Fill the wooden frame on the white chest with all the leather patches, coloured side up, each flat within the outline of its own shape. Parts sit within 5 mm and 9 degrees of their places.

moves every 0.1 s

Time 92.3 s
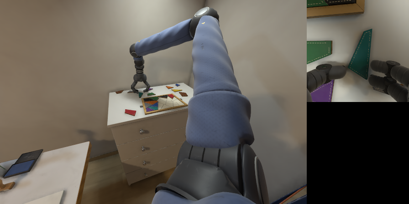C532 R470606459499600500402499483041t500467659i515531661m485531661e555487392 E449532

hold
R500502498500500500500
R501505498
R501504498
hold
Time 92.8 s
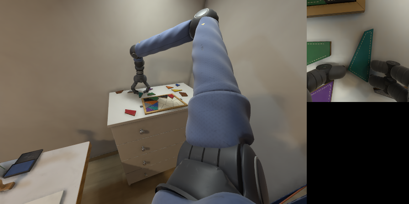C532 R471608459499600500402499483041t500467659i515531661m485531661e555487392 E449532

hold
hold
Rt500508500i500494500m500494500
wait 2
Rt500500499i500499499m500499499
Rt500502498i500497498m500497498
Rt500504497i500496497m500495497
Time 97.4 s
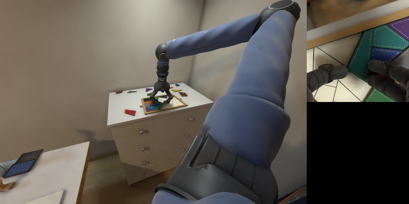C532 R512605413499600501400499504035t500471659i515528660m485528660e608487367 E449532

R500498499t500501500i500499500m500499500
Rt500499500i500501500m500501500
Rt500497500i500503500m500503500
hold
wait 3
R500497498
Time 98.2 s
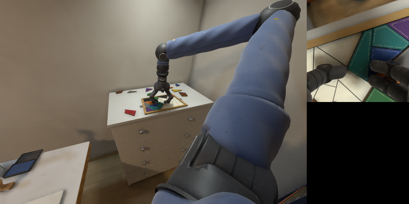C532 R512605413499600501400499504041t500468659i515531660m485531661e608487367 E449532

R500494498
R500491498
R500493499
hold
hold
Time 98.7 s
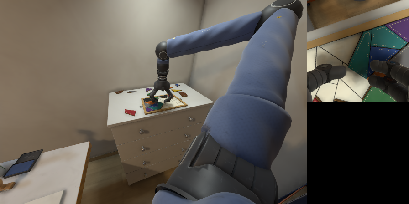C532 R512603413499600501400499504041t500468659i515531660m485531661e608486367 E449532

R499498500t500503500i500499500m500499500
R496492509500500499500t500507500i500494500m500494500
R493487521
R489489533500499498500i500495500m500494500e477499518
R487495540500499497500t500499500i500499500m500499500e469500523
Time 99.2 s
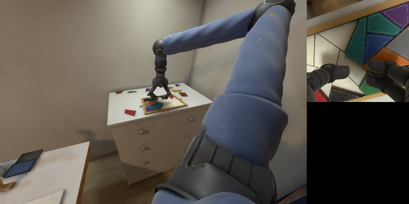C532 R509600422501600501400501503029t500474659i515526660m485525661e602484370 E449532

R486499544500499497500t500499499i500498499m500498499e462495522
R485499545501499497500t500498500i500499500
R485497545501499497500t500500499i500498499m500497499
R485497546501500497500i500499500m500499500
R485497549501500497500t500503499i500498499m500499500
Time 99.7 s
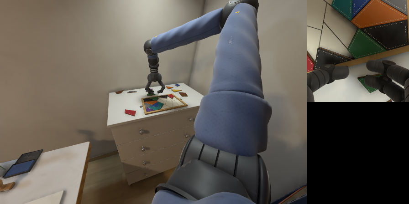C532 R502600447507600499400507502028t500473658i515524660m485523660e578479380 E449532

R484499550501499497500t500501500i500499500
R484502550501499497500t500502500i500499500m500499500
R484505549502499497500t500501501i500500501m500501501
R486506543502499498500m500501500e454516520
R489506535501499498500m500501500e462518518
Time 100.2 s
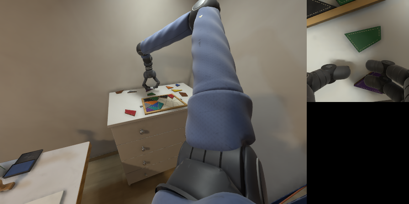C532 R495602473513599499401513501025t500475659i515523660m485523660e550480389 E449532

R494505522e474514513
R496503510
R499500502502500500500
hold
hold
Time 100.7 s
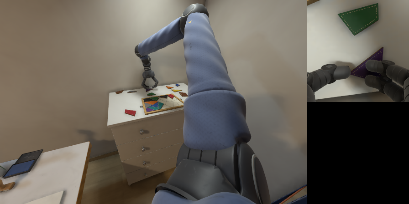C532 R493605479514599500401514501025t500475659i515523660m485523660e543484392 E449532

hold
R501501499
R501504498
R501504498
R501502498
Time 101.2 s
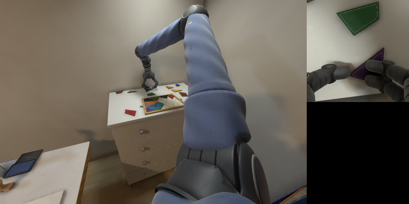C532 R493606479514599500401514501025t500475659i515523660m485523660e544484392 E449532

R502500496
R503499493
R504499489i500501500
R505499487
R505499487
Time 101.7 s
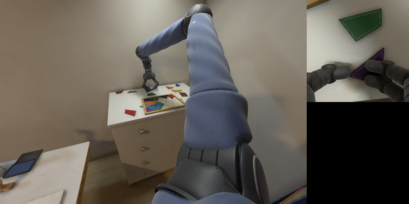C532 R494607476514599501401514501025t500475659i515523660m485523660e548484392 E449532

R504499490
R502498493
R501498496m500500501
Ri500501501
hold
R500494498
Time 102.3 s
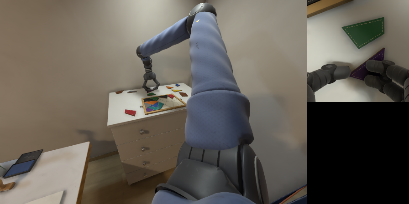C532 R495607473514599500401514501025t500475659i515523660m485523660e551483391 E449532

R500490498
R500490499
hold
hold
hold
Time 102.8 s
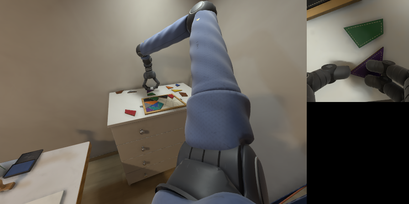C532 R495604473514599500401514501026t500475659i515524661m485523661e550482390 E449532

R499495499500506501500t500492500i500508500m500508500
R497493499500514503500t500490500i500509499m500510499
R494494499501524505500
R493497499502532506500i500504500
R492499500502536506500i500502500m500502500
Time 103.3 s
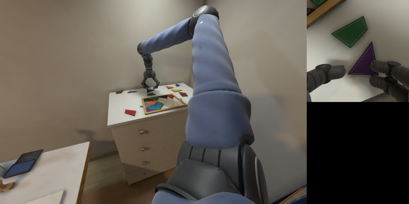C532 R493603474509600499404509526043t500466659i515532660m485532660e556486392 E449532

R492500500503535506500e513511504
R493503500503529505500e510508502
R494505498503522504500e510510503
R497506498502514502500e507513505
R499503499501506501500e503510505
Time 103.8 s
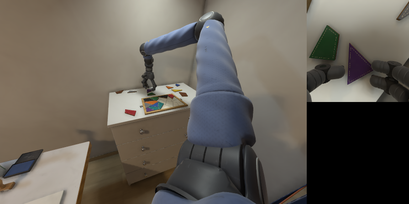C532 R489605474500600501431499572046t500465659i515533660m485533660e562490393 E449532

R500500499500502501500
hold
R500498498
hold
R500499498
